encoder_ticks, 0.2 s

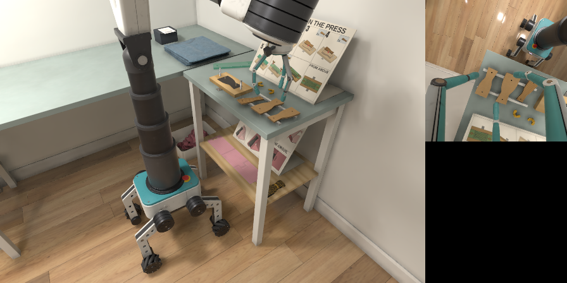R joints 54 74 -77 136 67 -83 -23, 383 -302 916, -1 0 -100, 8 100 0, 93, tips 0 -53 200, 46 26 200, -46 26 200. Torso joints 457. Base. Camera -190 -943 1382, 35 69 -63, 88 -48 -5
2662,2887,1174,3596,2816,1108,1792,93,0,-53,200,46,26,200,-46,26,200,457,0,0,2048

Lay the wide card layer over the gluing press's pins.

2637,2760,1124,3544,2727,1101,1881,86,0,-49,200,42,24,200,-42,24,200,456,0,0,2048
